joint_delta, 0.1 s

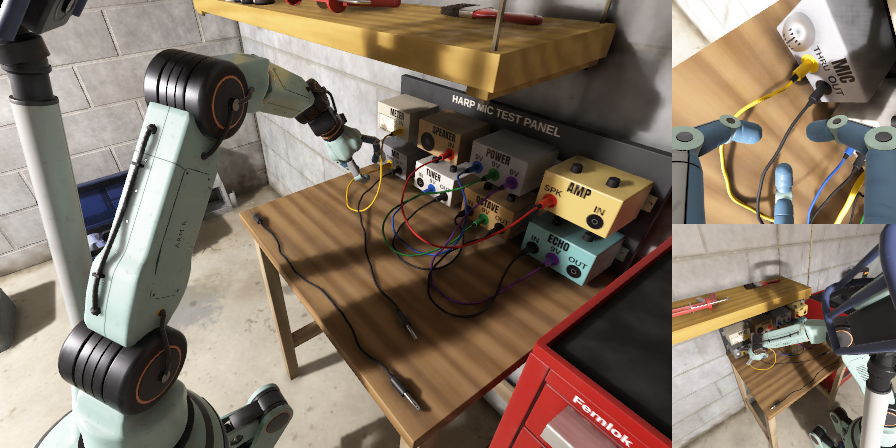R joints -35 20 85 -45 44 127, 602 272 65, 57 -8 -82, 30 -91 29, 47, tips 0 -31 134, 27 16 137, -27 16 137. Torso joints 8. Base. Camera 96 -428 535, 40 70 -60, 84 -53 -6

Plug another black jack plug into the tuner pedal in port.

R467478524486527523528t500486512i512507510m488507510 B500500500
